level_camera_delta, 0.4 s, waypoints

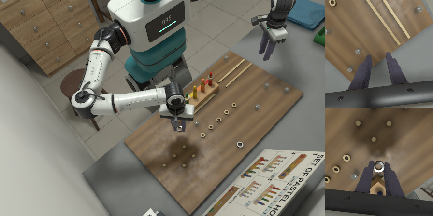R -43 877 437, 0 100 -1, -98 0 19, 25. L 362 796 746, 0 100 0, -21 0 98, 36. Base. Camera 970, -11 84 53, 99 14 0

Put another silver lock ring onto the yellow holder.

R533449569501411500494 L500500500 B500500500
